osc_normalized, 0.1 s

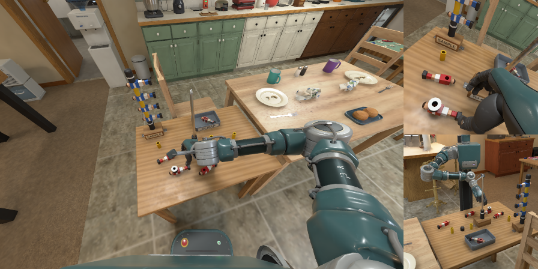R 427 71 116, -6 25 -97, 97 24 0, 49, tips 15 15 125, 24 78 125, 6 79 126, -10 40 67, -22 39 59. Base. Head 0 51. Camera 129 -2 654, 62 1 -78, 1 -100 0

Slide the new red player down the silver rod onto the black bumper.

[0.089, 0.103, -0.051, -0.023, -0.006, 0.090, -0.01, 0.000, 0.000, 0.000, 0.000, 0.000, 0.000, 0.000, 0.000, 0.000, 0.000, 0.000, 0.000, 0.000, 0.000, 0.000, 0.000, 0.000, 0.000, 0.000, 0.000]
